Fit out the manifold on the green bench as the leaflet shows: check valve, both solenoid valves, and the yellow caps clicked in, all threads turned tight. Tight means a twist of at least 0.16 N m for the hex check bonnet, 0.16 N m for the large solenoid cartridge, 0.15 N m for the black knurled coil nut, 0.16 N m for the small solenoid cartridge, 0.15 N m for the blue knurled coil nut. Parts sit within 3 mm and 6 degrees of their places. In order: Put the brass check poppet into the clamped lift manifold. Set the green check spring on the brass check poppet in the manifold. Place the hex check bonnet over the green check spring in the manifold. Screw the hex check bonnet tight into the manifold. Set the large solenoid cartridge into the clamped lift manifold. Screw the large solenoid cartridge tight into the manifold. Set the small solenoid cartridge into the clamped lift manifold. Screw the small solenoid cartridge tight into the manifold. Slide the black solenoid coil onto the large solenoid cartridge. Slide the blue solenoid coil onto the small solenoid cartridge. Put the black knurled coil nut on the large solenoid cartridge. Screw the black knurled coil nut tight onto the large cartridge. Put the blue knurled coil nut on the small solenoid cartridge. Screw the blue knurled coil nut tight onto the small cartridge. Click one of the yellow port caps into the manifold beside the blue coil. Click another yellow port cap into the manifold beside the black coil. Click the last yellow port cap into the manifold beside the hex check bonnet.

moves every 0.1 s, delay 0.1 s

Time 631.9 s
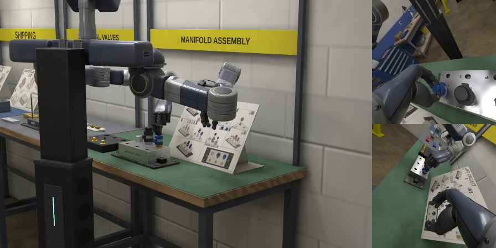C511 R524600747500600500455500589043t515518624i524575625m506576625r490540566l478539559e528565650 L471615796500600499523501597017t515470624i524437626m506438625r489457556l478458551e407558807

L497500500500482500500t500502500i499497500m500497500
L497500500500470500500t500503500i500496500m500496500e472501513
L498500500500457500500t500503500i500495500m500496500
L498499499500449500500i500497500e447502515
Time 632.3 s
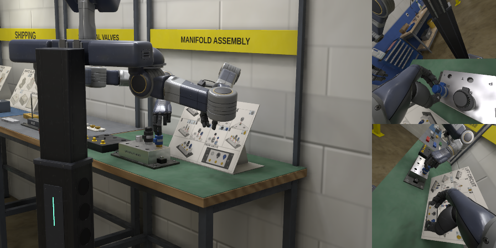C511 R523600747500600500455500589043t515518624i524575625m506576625r490540566l478539559e528565650 L470616796500600500499500600023t515473624i523434626m506435625r489457556l478458551e400559810

L498498498500446500500
L498498498500447499500i500499500m500498500r500501502l500501501e452490507
L499498498500450499500r500501504l500501504e462477504
L500499498499454499500l501502506e477461500
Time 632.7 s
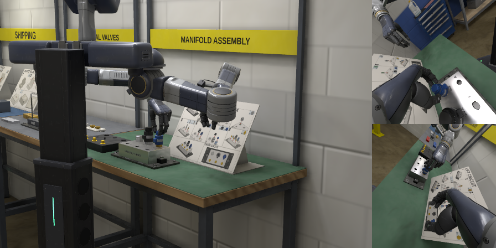C511 R523600747500600500455500589043t515518624i524575625m506576625r490540566l478539559e528566650 L470616796499600501430499571028t514475624i523431626m506432625r489458556l478459551e378557815

L500499498499462499500t501501500r500501506l501500504
L499499499500469499500l500500503
L499499499500472499500r500501505l500500502e509456491
L498500498500473499500
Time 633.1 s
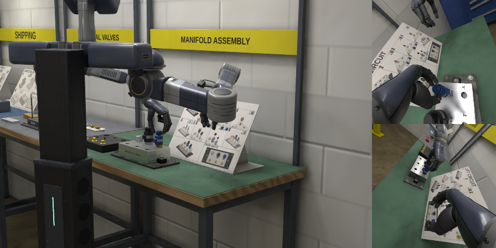C511 R523600747500600500455500589043t515518624i524575625m506576625r490540566l478539559e528566651 L470615796499600500402499520030t515475624i523431626m506431625r490459563l478460556e372540814

L498499498500475500500l501500501e516467489
L499499498499475500500l501500501e509492497
L499500499499475500500e506506502
L499500500500474500500
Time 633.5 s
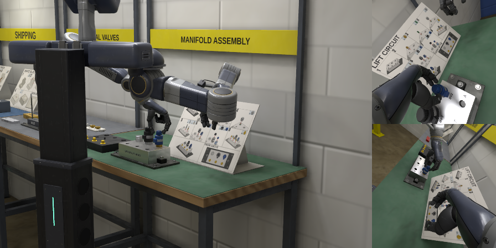C511 R523600746500600500455500589043t515518624i524575625m506576625r490540566l478539559e528566651 L470615795499600500402499482030t515476624i523431626m506431625r490460566l478460558e378527810

L499499500500467500500l500501501
L500499499500458500500e530505497
L500499499500452500500
L500499499501449500500e547506489
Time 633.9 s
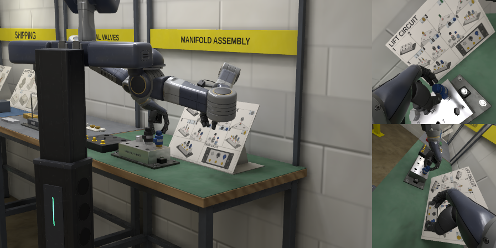C511 R523600747500600500455500589043t515518624i524575625m506576625r490540566l478539559e528566651 L470616796500600499422499437030t515476624i523431626m506431625r490460566l478461559e385530810

L500500500501447501500
L499500500500446501500e548511483
L498500499499446501500
L498500499500447501500i500502500m500501500e537516483
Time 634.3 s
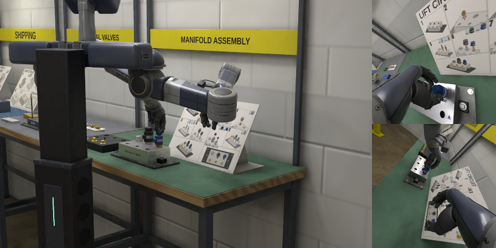C511 R523600746500600500455500589043t515518624i524575625m506576625r490540566l478539559e528566651 L471615796501600500489500401030t515476624i523431626m506431625r490460566l478461559e405533805

L498500499500452501500t500496500i500506500m500505500
L498500499500460501500
L498500499499474501500t500496500i500505500m500505500
Lt500496500m500504500
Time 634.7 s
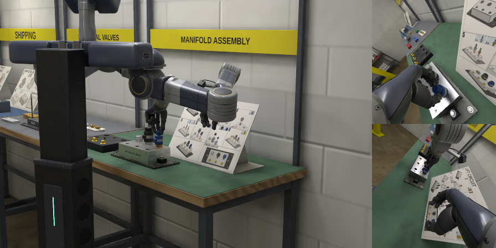C511 R523600747500600500455500589043t515518624i524575625m506576625r490540566l478539559e528566651 L471615796500600500557500418023t515473624i524435626m506434626r490460566l478461559e418541799

L498500499500498500500
Lt500497499i500504499m500502499
Lt500491498i499506498m500504498r500500498l501499498
L499500499500508500500t501487496i499508497m500506497r500500497e498494500
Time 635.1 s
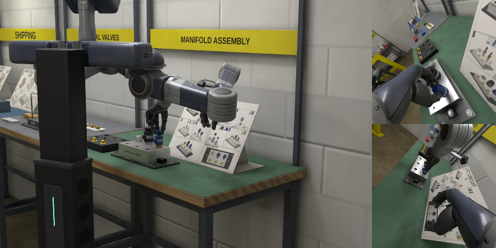C511 R523600747500600500455500589043t515518624i524575625m506576625r490540566l478539559e528566651 L471615796500600500565500424019t516471624i524437626m506437626r490460566l478461559e419542798

L499500499500519500500m500506497l501499497
L498499499500532499500t501486496i499509497m500507497r500500497
L498499499500545499500m500508497r500500497l501500498e475484513
L498499499500552499500l500500498
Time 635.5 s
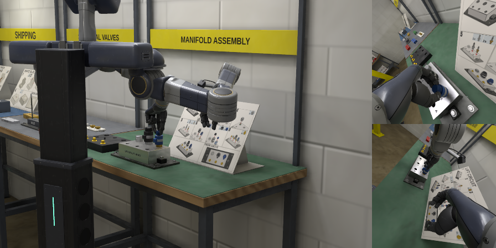C511 R523600746500600500455500589043t515518624i524575625m506576625r490540566l478539559e528566651 L471615796500600500541500409017t516470624i524438625m506437625r490460563l479460556e415539800

L498499499500554500500r500500497l500500498e462483516
L498499499500554500500
L498499499500553499500m500507498r500499497l500499498e453489514
L498499499500551499500
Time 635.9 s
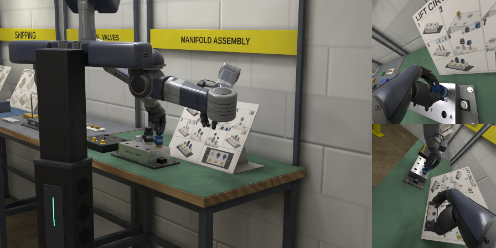C511 R523600747500600500455500589043t515518624i524575625m506576625r490540566l478539559e528566651 L471616796499600500463499407017t516470624i524438625m506438625r490460560l479460554e399532807

L498499499500548499500e458496508
L498500499499543499500t500488496i498508498r500499498l500499498e468492503
L498500499499535500500e481489499
L498499499499528500500t500489497m499507497r500499499
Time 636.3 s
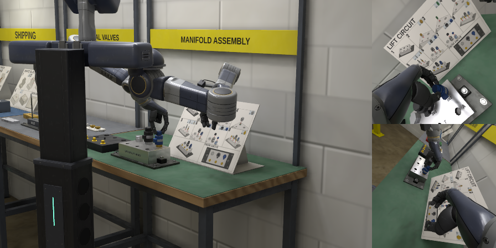C511 R523600747500600500455500589043t515518624i524575625m506576625r490540566l478539559e528566650 L471616796500600500411500455017t516469624i524438625m507437626r490459557l478459552e382528810

L498500499499525499500t501490497i499508498r500498499
L498500500500525499500t501491498e485521508
L498499500500526500500i499507498m500506498e483539512
L498500500499527500500
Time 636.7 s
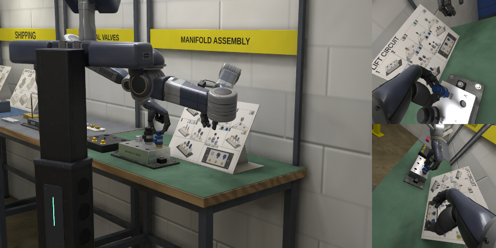C511 R523600746500600500455500589043t515518624i524575625m506576625r490540566l478539559e528566650 L471616796500600500400500494017t515470624i524438626m506438625r490457556l478458551e376530811

L498500500499528500500i499506498m500505498
L498500500500531500500t501491498
L498500500500537499500e510536503
L498500500500543499500t500492498
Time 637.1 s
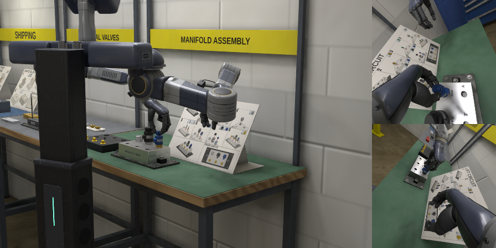C511 R523600747500600500455500589043t515518624i524575625m506576625r490540566l478539559e528566650 L471616796499600500407500536017t516470624i524438626m506437625r490457556l478458551e372549815

L498500500501548500500
L498500500501552500500e548512494
L498500500500554500500
L498500500500554500500e558498484
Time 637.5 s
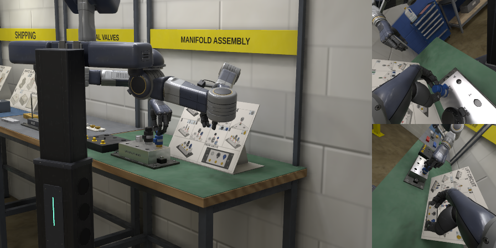C511 R523600747500600500455500589043t515518624i524575625m506576625r490540566l478539559e528566651 L471616796500600500452500588017t515470624i524438625m506438625r490457556l478458551e385559814

L498500500500546500500
L498499500501536500500t501492498i499505499m500504499
L498499500501520500500t500497499i500502499m500502499
L498499500501504500500t500501500i500499500m500499500
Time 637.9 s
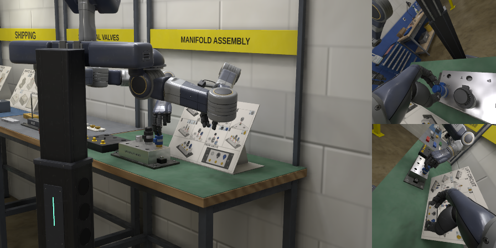C511 R523600747500600500455500589043t515518624i524575625m506576625r490540566l478539559e528566651 L471616796500600499519501598017t516470624i524438626m506438625r490457556l478458551e405559808

L497500500501489500500t499502500i500498500m500498500
L497500500500478500500t500503500i500497500m500497500e479499510
L498500500500465500500t500504500i500496500m500496500
L498499500501453500500t500503500i500494500m500495500r500502504l500501503
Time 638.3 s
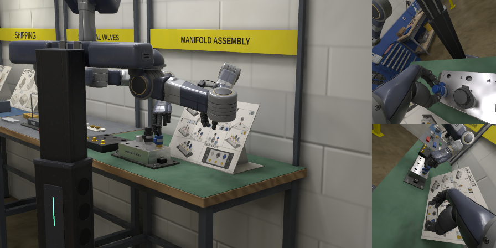C511 R523600747500600500455500589043t515518624i524575625m506576625r490540566l478539559e528566651 L470616796500600499508501600022t515473624i524436626m506436625r490457556l478458551e402559809

L498499499500448500500e446502513
L498499499499447500500r500502507l501502506e448494509
L499499498500448499500r500500504l500500503
L499499498500451499500r500500504l500500503e467471502
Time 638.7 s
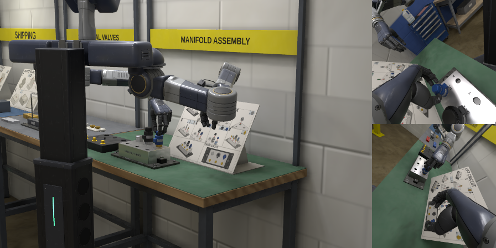C511 R523600747500600500455500589043t515518624i524575625m506576625r490540566l478539559e528565650 L470616796499600500438500579030t515476624i524430626m506431625r490459560l478460554e381558814

L499498498500458499500l500500502e482457499
L499499499500466499500r500500502
L499499499500471499500r500500502
L499499499500472500500l501500501e513453489
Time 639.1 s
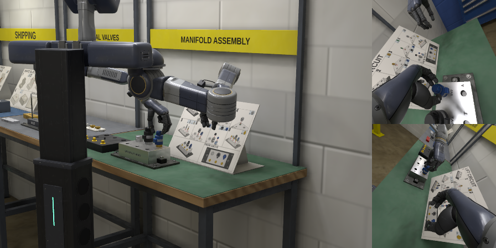C511 R523600746500600500455500589043t515518624i524575625m506576625r490540566l478539559e528566650 L470616796500600500404500527030t515476624i524430626m506431625r490459564l478460558e372543814

L499499499500473500500r500501501e518456487
L499499498500475500500r500501501e515475491
L499500498499475500500l500501501e508496498
L499500499499475500500
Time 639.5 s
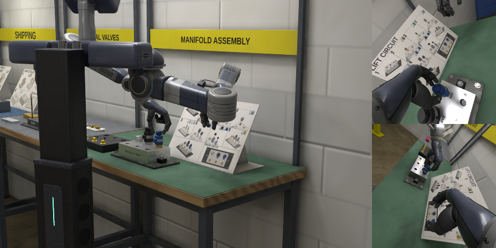C511 R523600746500600500455500589043t515518624i524575625m506576625r490540566l478539559e528566651 L470616796499600500401499487030t515476624i524430626m506431625r490460566l479460559e378527810

L499500500500472500500
L499499500501463500500
L500499499500456500500
L501499499500451500500e542507493
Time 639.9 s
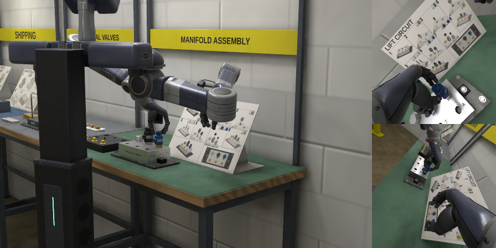C511 R523600747500600500455500589043t515518624i524575625m506576625r490540566l478539559e528566651 L470616796499600499416499445030t515476624i524430626m506431625r490460566l478461559e384529810

L500500499500447500500
L499500499501446500500e550510484
L498500499500446501500
L498500500500447501500e540516483
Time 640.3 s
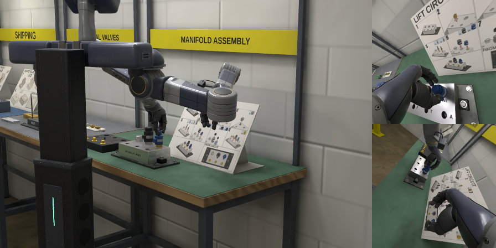C511 R523600746500600500455500589043t515518624i524575625m506576625r490540566l478539559e528566651 L471616796501600500478500403030t515476624i524430626m506431625r490460566l478461559e402532806

L498501499499448501500t500496500i499505500m500505500
L498500499499455501500t500495500i499506500e527517486
L498500499499465501500i500506500m500505500
L498500499500481501500t500496500i500504500m500504500
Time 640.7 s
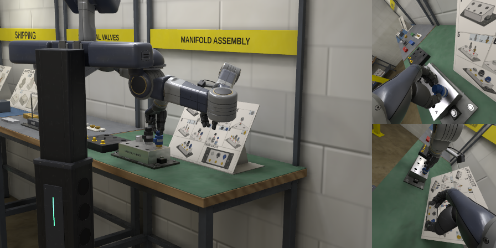C511 R523600747500600500455500589043t515518624i524575625m506576625r490540566l478539559e528566651 L471616796501600500550499414024t515473624i524434626m506434626r490460566l478461559e417540799

L498500499t500498499i500502499m500502499
Lt500493498i499504498m500504498r500500498l500500499
L498499499500500500500t501487496i499507498m500507497r500500497l501500497
Lt501486496i499507498
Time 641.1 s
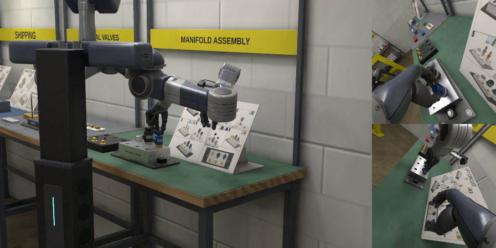C511 R523600747500600500455500589043t515518624i524575625m506576625r490540566l478539559e528566651 L471616796500600500564500423018t516470624i524437625m506437625r490460565l478461559e419542798

L498499499500502500500m500507497r500500497l501499497
L498499499500512499500t500486496i499507498r500500497l501499498e496493502
L498499499500524499500r500500497l500500498
L498499499500538500500r500500497l500500498e481486510
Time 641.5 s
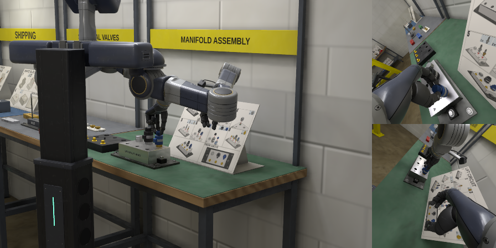C511 R523600747500600500455500589043t515518624i524575625m506576625r490540566l478539559e528566651 L471616796500600500554500416016t516469624i524438625m506437625r490460562l479460555e418540799

L498499499500548500500
L498499499500553499500r500499497l500499498e464482516
L498499499500554499500
L498499499500554500500e456488515
